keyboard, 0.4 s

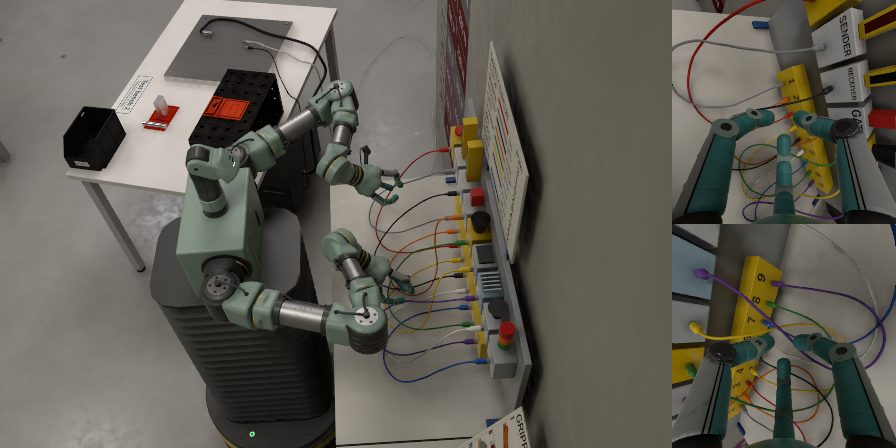R 19 1561 981, 68 70 -20, -68 71 20, 26, tips 0 -21 147, 18 10 147, -18 10 147. L 10 1482 1283, 67 71 22, 67 -71 22, 26, tips 0 21 147, 18 -10 147, -18 -11 146. Base. Camera 2553, -8 78 62, 99 11 0

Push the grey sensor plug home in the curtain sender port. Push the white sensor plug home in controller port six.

R> a1 w49 x1 L> a3 f7 w90
